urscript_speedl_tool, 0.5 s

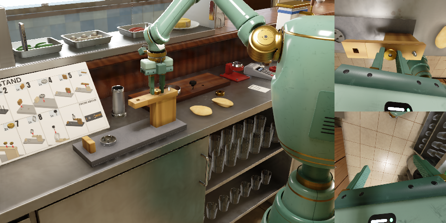R 955 374 1330, 0 100 0, -92 0 39, 110. L -36 486 1195, -1 100 -1, 88 1 47, 29. Base. Camera 1557, 0 43 90, 100 -1 0

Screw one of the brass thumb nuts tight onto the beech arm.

speedl(in_tool([0.000, 0.000, 0.000, 0.00, 0.00, 0.00]), a=5) # right
rq_move(0) # right
speedl(in_tool([0.000, -0.001, -0.001, 0.02, 0.00, 1.84]), a=5) # left
rq_move(218) # left
set_base([0.000, 0.000, 0.000])
